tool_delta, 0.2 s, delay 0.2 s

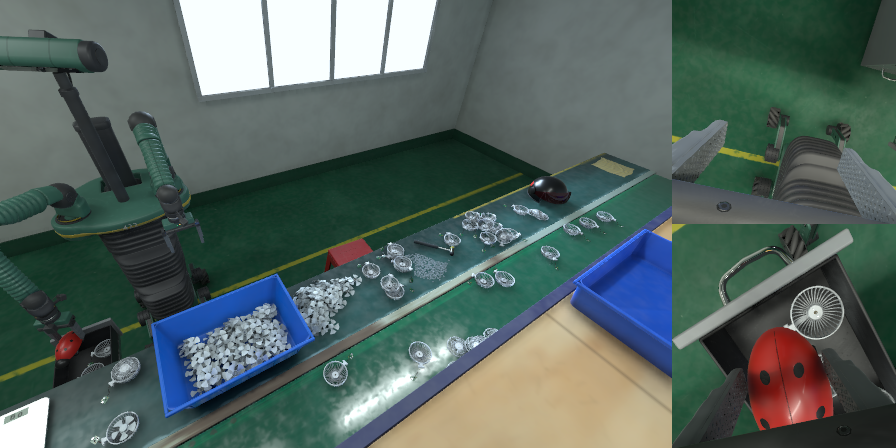R -1094 1244 676, 0 100 -1, 97 0 23, 74. L -608 927 939, 0 100 0, -85 0 -53, 110. Base. Camera 1432, 2 64 77, 100 -4 0

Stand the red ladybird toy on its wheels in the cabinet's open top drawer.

R504479575501500500494 L500500500500500500500 B500500500
